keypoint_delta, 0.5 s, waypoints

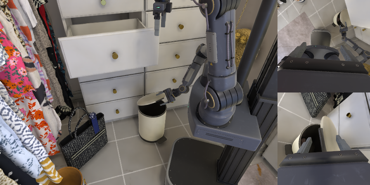R 154 983 1144, -79 59 15, -35 -65 68, 78. L 96 297 863, 0 100 0, 33 0 94, 110. Camera 1493, -1 62 78, 100 2 0

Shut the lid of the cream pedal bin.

R525586466492496522491474496 L500500500500500499500501499
